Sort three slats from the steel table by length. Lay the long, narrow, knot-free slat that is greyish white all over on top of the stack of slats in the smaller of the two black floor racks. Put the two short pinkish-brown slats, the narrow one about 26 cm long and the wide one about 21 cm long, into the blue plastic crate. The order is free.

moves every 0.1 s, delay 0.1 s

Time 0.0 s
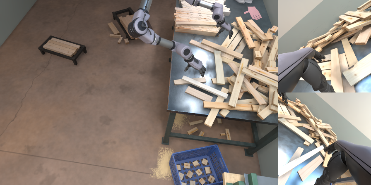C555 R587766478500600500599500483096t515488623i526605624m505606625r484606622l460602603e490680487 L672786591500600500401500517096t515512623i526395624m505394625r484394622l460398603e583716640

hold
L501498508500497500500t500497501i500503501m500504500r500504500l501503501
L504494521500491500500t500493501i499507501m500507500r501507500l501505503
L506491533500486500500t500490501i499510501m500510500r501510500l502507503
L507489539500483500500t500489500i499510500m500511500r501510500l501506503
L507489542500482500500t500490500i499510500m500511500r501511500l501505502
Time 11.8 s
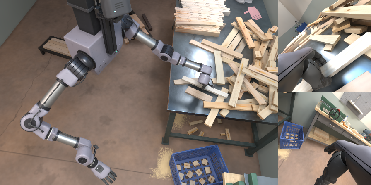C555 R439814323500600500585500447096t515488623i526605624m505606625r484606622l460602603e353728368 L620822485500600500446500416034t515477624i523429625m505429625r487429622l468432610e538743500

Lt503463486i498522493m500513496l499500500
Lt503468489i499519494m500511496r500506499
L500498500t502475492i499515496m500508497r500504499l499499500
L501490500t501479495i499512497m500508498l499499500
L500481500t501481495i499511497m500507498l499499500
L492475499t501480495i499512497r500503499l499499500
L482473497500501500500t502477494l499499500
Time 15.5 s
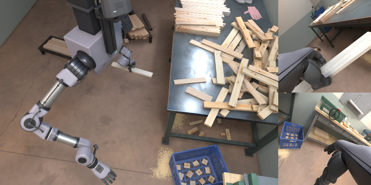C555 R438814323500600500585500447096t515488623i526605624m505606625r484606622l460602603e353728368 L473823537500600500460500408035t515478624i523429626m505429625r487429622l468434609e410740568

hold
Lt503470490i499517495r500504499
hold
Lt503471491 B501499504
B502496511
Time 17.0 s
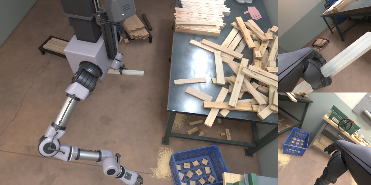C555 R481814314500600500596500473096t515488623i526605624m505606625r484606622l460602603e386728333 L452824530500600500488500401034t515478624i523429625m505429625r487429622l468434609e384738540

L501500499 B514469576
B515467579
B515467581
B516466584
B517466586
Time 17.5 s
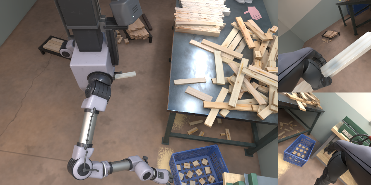C555 R524814317500600500600500502096t515488623i526605624m505606625r484606622l460602603e428728308 L435824515500600500517500401034t515478624i523429625m505429625r487429622l468434609e367738506

B517465586
B516466585
B516466583
B515467581
B514469576
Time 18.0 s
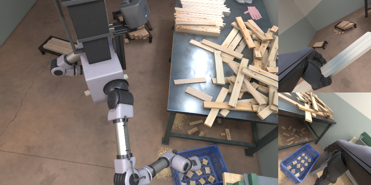C555 R570814334500600500594500533096t515488623i526605624m505606625r484606622l460602603e481728295 L423824494500600500547500412034t515478624i523429625m505429625r487429622l468434609e361738464

B514470573
B513472570
B512474565
B511476560
B510477554
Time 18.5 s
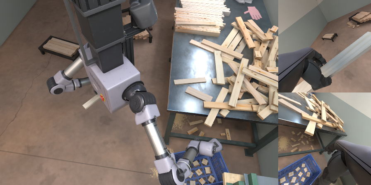C555 R603814360500600500582500557096t515488623i526605624m505606625r484606622l460602603e527728299 L418824475501600500569500428034t515478624i523429625m505429625r487429622l468434609e366738429

B509480548
B507483542
B506486534
B505489527
B503492519
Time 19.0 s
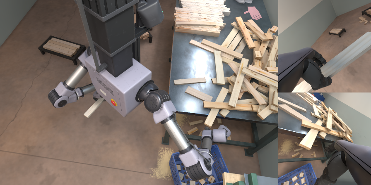C555 R619814380500600500571500570096t515488623i526605624m505606625r484606622l460602603e556728307 L418824462500600500580500441034t515478624i523429625m505429625r487429622l468434609e374738408

B502495512
hold
hold
hold
hold
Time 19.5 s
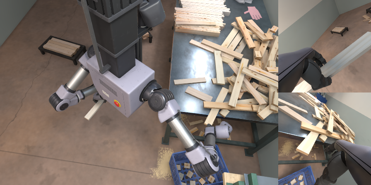C555 R622814386500600500568500573096t515488623i526605624m505606625r484606622l460602603e562728310 L418824459500600500583500444034t515478624i523429625m505429625r487429622l468434609e377738403

hold
hold
R499499503
R497496515500499500500t500503501i500497501m500496500r500496500l501497501
R495493531t500507501i499493501m500493500r501493500l501495503
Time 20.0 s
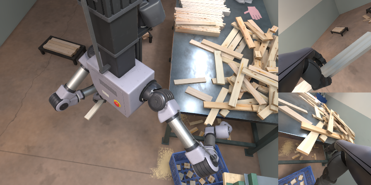C555 R622814386500600500568500573096t515488623i526605624m505606625r484606622l460602603e562728310 L418824459500600500583500444034t515478624i523429625m505429625r487429622l468434609e377738403

R492491544500498500500t500510501i499490501m500490500r501490500l501493503
R490490551500497500500t500511502i500495501m500496500r500495500l501496502
R490490553500496500500t500501500i500501500r500499500l499503498
R490492552500497500500t500501500i500499500m500498500r500499500l499503499
R490494553500497500500t500511501i500494501m500496500l500499501
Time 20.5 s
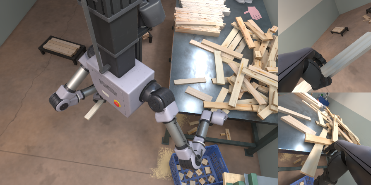C555 R619809408500600500565500576083t515499625i525597626m505598625r485597622l462596606e552757326 L418824459500600500583500444034t515478624i523429625m505429625r487429622l468434609e377738403

R490496553500497500500t501530500i499485501m500491500l501496502
R490496554500496500500t500498499i500501499m500499500r500499500l500502499
R489497553500496500500i500505498m500502500l500498501
R489499553500497499500
R489500553500497499500
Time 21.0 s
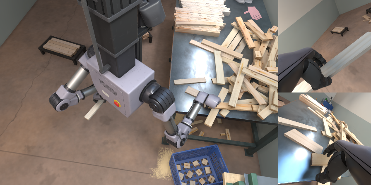C555 R613807436499600500560500580072t515506625i525593626m505594625r485596622l461598605e542778364 L418824459500600500583500444034t515478624i523429625m505429625r487429622l468434609e377738403

R490501553499497500500
R491502551499497500500t500499500
R492508544500497500500 Lt503472492
R493513533
R495510518500498499500
